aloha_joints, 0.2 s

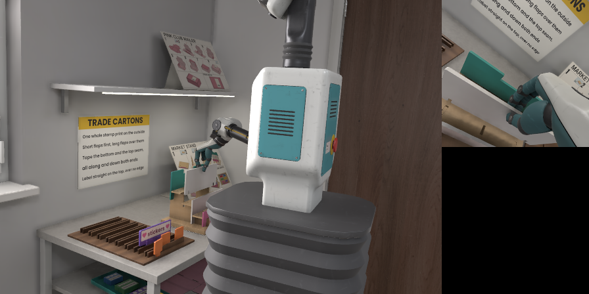R joints 26 53 71 54 -63 -11, 511 -609 228, 7 0 -100, 99 -10 7, 1, tips 15 40 125, 24 55 125, 7 56 125, -10 42 56, -22 42 51. Torso joints 451. Base. Camera -242 906 575, 40 -90 -15, -91 -41 6
[0.453, 0.919, 1.231, 0.951, -1.099, -0.189, 0.01, 0.015, 0.040, 0.125, 0.024, 0.055, 0.125, 0.007, 0.056, 0.125, -0.010, 0.042, 0.056, -0.022, 0.042, 0.051, 0.451, 0.000, 0.000, 0.000]

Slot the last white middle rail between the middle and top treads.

[0.499, 0.862, 1.145, 0.910, -1.071, -0.250, 0.00, 0.017, 0.057, 0.118, 0.022, 0.047, 0.122, 0.005, 0.048, 0.121, -0.011, 0.042, 0.056, -0.022, 0.042, 0.051, 0.451, 0.000, 0.000, 0.000]
